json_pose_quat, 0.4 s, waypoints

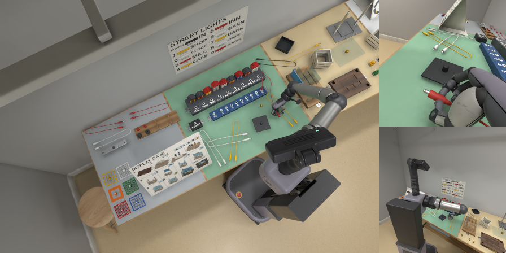R 268 -314 36, -50 30 -81, 51 86 -1, 1, tips 14 28 90, 16 46 92, 6 37 53, -8 35 48. Base. Camera 142 323 1687, 26 -11 -96, -66 -74 -9
{"arm": {"position": [0.268, -0.314, 0.036], "rotation": [0.297, -0.255, -0.917, -0.079], "gripper": 0.001, "thumb": [0.014, 0.028, 0.090], "index": [0.016, 0.046, 0.092], "middle": [0.006, 0.037, 0.053], "ring": [-0.008, 0.035, 0.048]}, "base": [0.000, 0.000, 0.000]}

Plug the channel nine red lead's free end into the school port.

{"arm": {"position": [0.275, -0.317, 0.043], "rotation": [0.267, -0.260, -0.925, -0.077], "gripper": 0.000, "thumb": [0.015, 0.039, 0.085], "index": [0.018, 0.036, 0.085], "middle": [0.006, 0.037, 0.052], "ring": [-0.008, 0.036, 0.047]}}
